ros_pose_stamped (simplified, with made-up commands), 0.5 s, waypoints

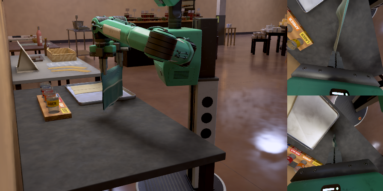R 370 109 1078, 0 1 -100, -93 38 0, 2. L 453 301 1077, 0 0 -100, -93 38 0, 3. Base. Camera 449 1636 1330, -13 -96 -27, -99 13 -1
right_pose: {position: {x: 0.3696, y: 0.1089, z: 1.0783}, orientation: {x: -0.557, y: 0.830, z: 0.005, w: 0.003}}
right_gripper: {position: 0.0023}
left_pose: {position: {x: 0.4531, y: 0.3007, z: 1.0766}, orientation: {x: -0.558, y: 0.830, z: 0.000, w: 0.003}}
left_gripper: {position: 0.0026}
base: {forward: 0.0000, left: 0.0000, turn_left: 0.000}

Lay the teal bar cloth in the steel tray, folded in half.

right_pose: {position: {x: 0.3315, y: 0.0707, z: 1.0764}, orientation: {x: -0.301, y: 0.954, z: 0.002, w: 0.000}}
right_gripper: {position: 0.0000}
left_pose: {position: {x: 0.5078, y: 0.1875, z: 1.0746}, orientation: {x: -0.304, y: 0.953, z: -0.003, w: 0.004}}
left_gripper: {position: 0.0055}
base: {forward: -0.0001, left: -0.0001, turn_left: 0.000}
